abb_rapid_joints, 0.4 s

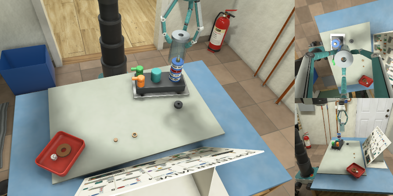R joints 92 2 -88 69 -90 93 -73, 521 152 1086, 0 0 -100, 76 -65 0, 53, tips 0 -33 199, 28 16 199, -29 17 199. Torso joints 463. Base. Camera 1054 -147 1484, -61 23 -76, 30 95 5
MoveAbsJ [91.6,2.3,-87.9,69.1,-89.8,92.7,-72.5], vmax, fine, tool0;
g_MoveTo 53.0;
Set_thumb [0.0,-33.1,198.8];
Set_index [27.8,16.2,198.6];
Set_middle [-28.8,16.8,199.2];
Set_torso [462.8];
Set_base [0.0,0.0,0.0];

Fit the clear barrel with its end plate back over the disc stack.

MoveAbsJ [91.5,1.0,-87.9,70.5,-89.8,92.6,-69.6], vmax, fine, tool0;
g_MoveTo 38.4;
Set_thumb [0.0,-20.9,196.3];
Set_index [13.3,8.1,194.8];
Set_middle [-12.6,5.2,194.2];
Set_base [0.1,-0.1,0.0];
